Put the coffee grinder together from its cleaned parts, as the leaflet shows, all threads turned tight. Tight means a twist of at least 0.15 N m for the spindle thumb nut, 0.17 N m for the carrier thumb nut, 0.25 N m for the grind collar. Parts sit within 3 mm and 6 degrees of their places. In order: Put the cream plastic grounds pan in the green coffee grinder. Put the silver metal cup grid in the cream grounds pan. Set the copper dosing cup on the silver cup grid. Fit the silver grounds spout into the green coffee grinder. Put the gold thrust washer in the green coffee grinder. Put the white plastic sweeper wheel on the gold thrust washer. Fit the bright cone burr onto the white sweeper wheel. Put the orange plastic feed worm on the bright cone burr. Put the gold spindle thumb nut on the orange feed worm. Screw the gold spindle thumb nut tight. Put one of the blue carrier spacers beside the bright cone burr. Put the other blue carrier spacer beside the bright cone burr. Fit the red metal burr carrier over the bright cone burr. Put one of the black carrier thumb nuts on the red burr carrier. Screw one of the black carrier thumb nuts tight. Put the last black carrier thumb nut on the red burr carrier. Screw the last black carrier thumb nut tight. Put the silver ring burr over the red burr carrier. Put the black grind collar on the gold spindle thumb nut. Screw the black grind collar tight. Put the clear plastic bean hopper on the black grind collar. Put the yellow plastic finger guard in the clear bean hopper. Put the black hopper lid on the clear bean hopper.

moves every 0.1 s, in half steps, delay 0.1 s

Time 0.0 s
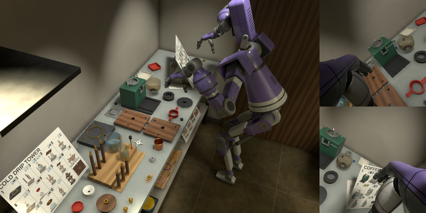C540 R583737690500600500416500554096t515488623i521606624m504606625r487607622e629690748 L530748593500600500584500446096t515512623i521394624m504394625r487393622e593751549

hold
B500503500
B499509500
B497517500
B496524500
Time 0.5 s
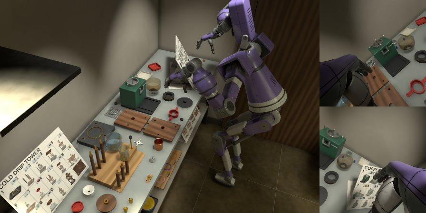C540 R582737687500600500416500554096t515488623i521606624m504606625r487607622e628690745 L528748590500600500584500446096t515512623i521394624m504394625r487393622e592751546

B496529500
B496530500
B496527500
B496522500
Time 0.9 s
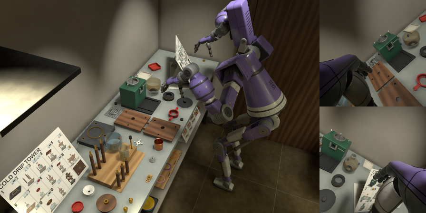C540 R576737675500600500416500554096t515488623i521606624m504606625r487607622e622690733 L523749578500600500584500446096t515512623i521394624m504394625r487393622e586751534

B497515500
hold
hold
hold
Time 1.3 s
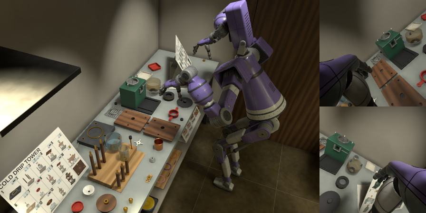C540 R575737671500600500416500554096t515488623i521606624m504606625r487607622e621690729 L521748574500600500584500446096t515512623i521394624m504394625r487393622e585751531

hold
hold
hold
hold
